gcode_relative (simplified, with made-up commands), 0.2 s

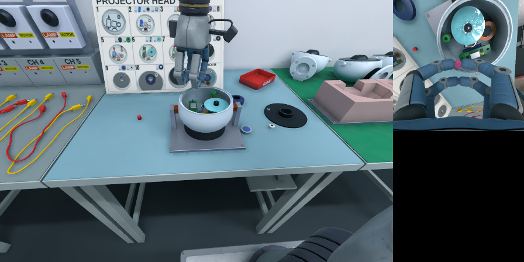R 704 169 880, 1 4 -100, -94 34 0, 9, tips 18 -13 131, 18 12 131, -18 7 130, -18 -7 130. Base. Head -4 43. Camera 317 184 1071, 73 -5 -68, -7 -100 0

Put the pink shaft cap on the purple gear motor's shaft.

G91 G1 X-18.8 Y-17.5 Z-2.3 A-0.3 B-0.1 C9.7 S0.0
